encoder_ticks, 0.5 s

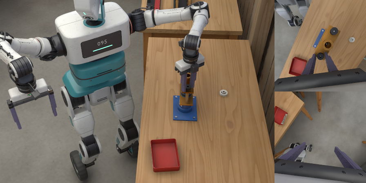R joints -31 138 40 66 127 -104 10, 472 -407 1193, 0 0 -100, 0 -100 0, 128. L joints 114 54 -101 99 -75 97 -131, 457 286 1032, 0 0 -100, -8 100 0, 38. Torso joints 346. Camera 1532 -491 2301, -64 31 -70, 45 89 -2
1696,3615,2508,2797,3495,863,2159,128,3350,2665,902,3174,1200,3149,557,38,346

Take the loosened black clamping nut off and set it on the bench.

1696,3614,2508,2800,3495,865,2160,128,3340,2667,915,3174,1194,3154,245,38,347
